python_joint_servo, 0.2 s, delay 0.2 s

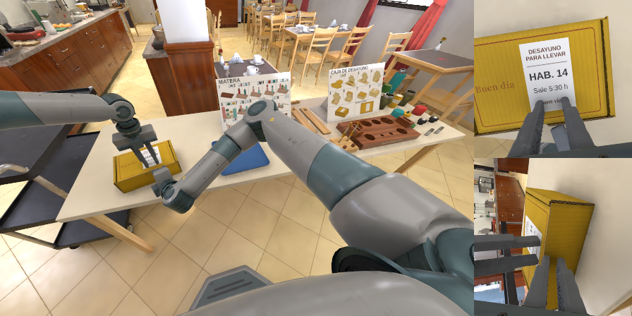R joints 83 -1 -119 109 4 -77 -152, 597 197 70, 79 44 -42, -42 -10 -90, 12. L joints 105 33 -121 93 101 -66 67, 651 213 89, 1 0 -100, 21 -98 0, 30. Torso joints 644. Base. Head -15 48. Camera 131 -20 607, 64 -18 -74, -27 -96 0
right.servo_j([1.442, -0.015, -2.078, 1.902, 0.065, -1.347, -2.654])
right.gripper.move(0.012)
left.servo_j([1.825, 0.572, -2.114, 1.628, 1.765, -1.157, 1.177])
left.gripper.move(0.030)
torso.move(0.644)
base.move(0.000, 0.000, 0.000)
head.move(-0.268, 0.836)

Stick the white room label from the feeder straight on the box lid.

right.servo_j([1.620, 0.004, -1.948, 2.057, 0.397, -1.356, -2.689])
right.gripper.move(0.050)
left.servo_j([1.910, 0.638, -2.077, 1.650, 1.826, -1.257, 1.121])
left.gripper.move(0.042)
torso.move(0.642)
head.move(-0.266, 0.836)
